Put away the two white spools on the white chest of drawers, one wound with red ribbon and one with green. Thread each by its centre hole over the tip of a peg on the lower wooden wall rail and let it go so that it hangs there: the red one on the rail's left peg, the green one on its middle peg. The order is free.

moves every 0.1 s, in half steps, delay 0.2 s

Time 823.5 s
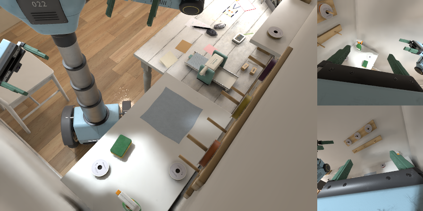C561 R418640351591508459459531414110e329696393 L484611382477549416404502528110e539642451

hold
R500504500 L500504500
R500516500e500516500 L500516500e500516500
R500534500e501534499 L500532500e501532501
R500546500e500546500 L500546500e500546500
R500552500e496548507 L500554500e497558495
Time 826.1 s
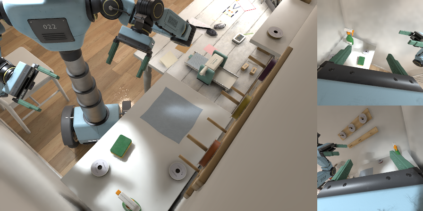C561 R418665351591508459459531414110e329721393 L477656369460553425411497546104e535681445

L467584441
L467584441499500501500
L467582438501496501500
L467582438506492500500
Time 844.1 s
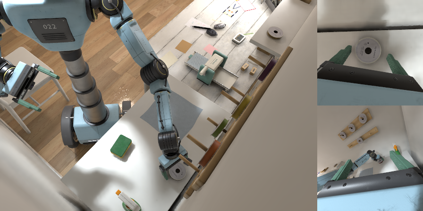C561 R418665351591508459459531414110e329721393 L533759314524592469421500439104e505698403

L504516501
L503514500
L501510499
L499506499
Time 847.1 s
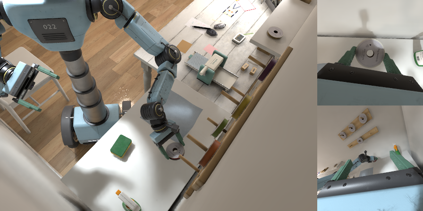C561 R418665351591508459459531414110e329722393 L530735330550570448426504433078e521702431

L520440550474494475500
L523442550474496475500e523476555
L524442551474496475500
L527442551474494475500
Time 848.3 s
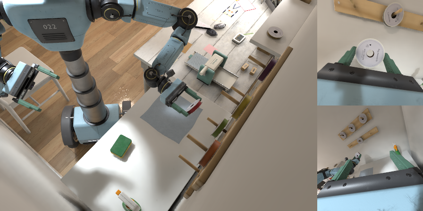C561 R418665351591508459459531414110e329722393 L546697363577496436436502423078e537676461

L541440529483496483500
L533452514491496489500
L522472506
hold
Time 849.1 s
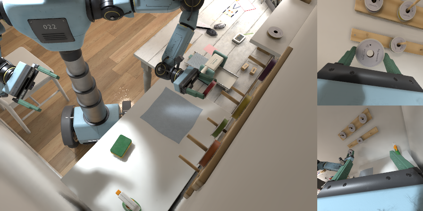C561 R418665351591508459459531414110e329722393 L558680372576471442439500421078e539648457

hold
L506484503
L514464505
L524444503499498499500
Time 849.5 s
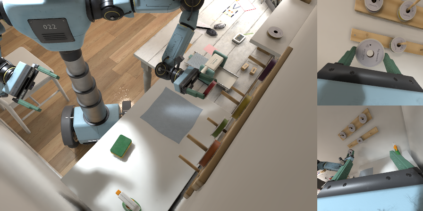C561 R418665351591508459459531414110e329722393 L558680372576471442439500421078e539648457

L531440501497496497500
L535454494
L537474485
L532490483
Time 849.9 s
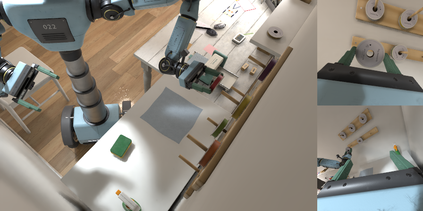C561 R418665351591508459459531414110e329722393 L563669372576469443440500420078e537635455

L526498483
L523502483
L522504482e504512493
L523504480
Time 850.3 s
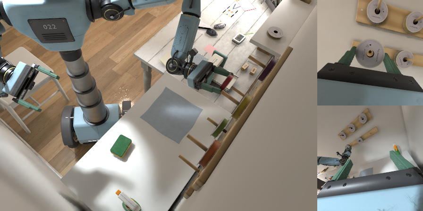C561 R418665351591508459459531414110e329722393 L570666369576469443440500420078e537634456

L526504480
L533506475
L537508471
L535510472
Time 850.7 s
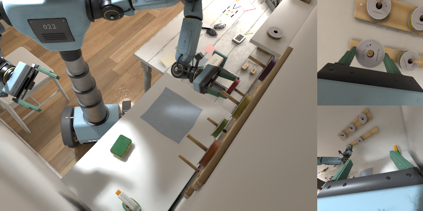C561 R418665351591508459459531414110e329721393 L574666365576469443440500420078e538638455

L528510477e505538497
L516506488e503520497
hold
L500502500
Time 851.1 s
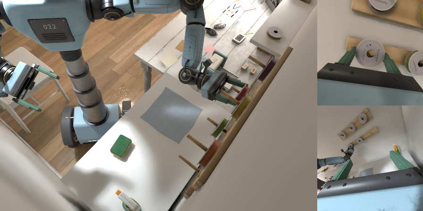C561 R418665351591508459459531414110e329721393 L583668359577469444441499420078e539647454

hold
L500502500500500500526
hold
hold
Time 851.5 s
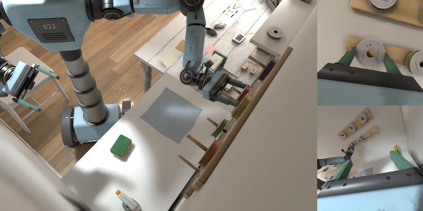C561 R418665351591508459459531414110e329721393 L583668358576469443440500420078e539648454

hold
L496498502
L484496512
L466494526
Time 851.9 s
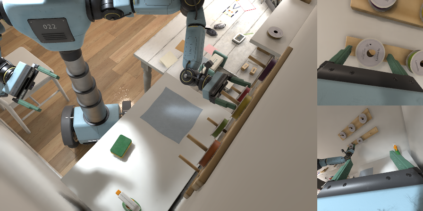C561 R418665351591508459459531414110e329721393 L583669359576469443440500420104e539648454

L444492541
L429490555
L421488561
L424488561
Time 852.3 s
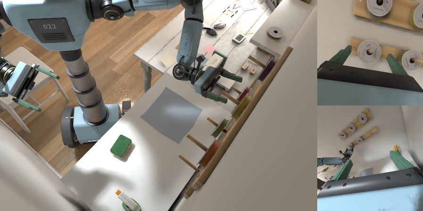C561 R418665351591508459459531414110e329721393 L574668365576469443440500420104e538641455

L439490547
L458494532
L478498515
L493500505
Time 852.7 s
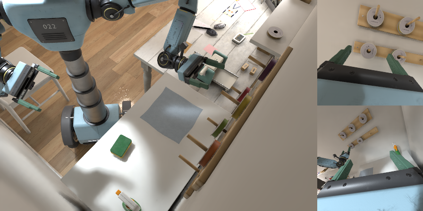C561 R418665351591508459459531414110e329721393 L559665377576469443440500420104e535629457

hold
L500500500499500501500
hold
hold
hold
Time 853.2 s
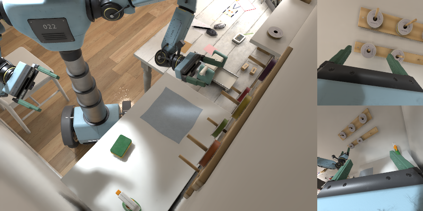C561 R418665351591508459459531414110e329721393 L558665378576469443440499420104e535628457

hold
hold
hold
hold
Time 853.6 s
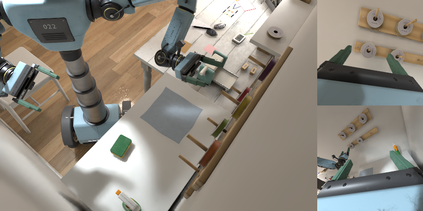C561 R418665351591508459459531414110e329721393 L557665378576469443440499420104e535628457

hold
hold
hold
hold
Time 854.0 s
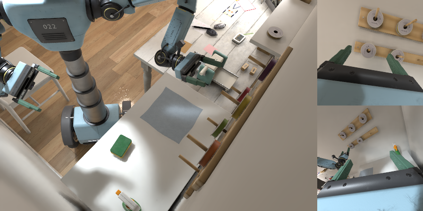C561 R418665351591508459459531414110e329721393 L557665378576469443440499420104e535628457

done
